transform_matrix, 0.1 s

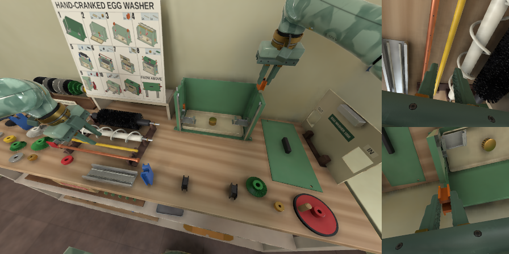R 691 -163 247, 21 0 -98, 1 100 0, 18. L 434 428 91, 21 -21 -96, 98 2 21, 27. Base. Head 11 45. Camera 199 16 456, 69 13 -71, 19 -98 0
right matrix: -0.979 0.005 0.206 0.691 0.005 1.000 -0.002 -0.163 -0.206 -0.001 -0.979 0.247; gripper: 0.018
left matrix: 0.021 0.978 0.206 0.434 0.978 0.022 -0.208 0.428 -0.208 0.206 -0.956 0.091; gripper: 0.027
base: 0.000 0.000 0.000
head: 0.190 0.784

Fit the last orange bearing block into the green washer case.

right matrix: -0.979 0.004 0.206 0.691 0.004 1.000 -0.002 -0.163 -0.206 -0.001 -0.979 0.247; gripper: 0.000
left matrix: 0.043 0.979 0.199 0.431 0.977 0.001 -0.213 0.432 -0.209 0.203 -0.957 0.088
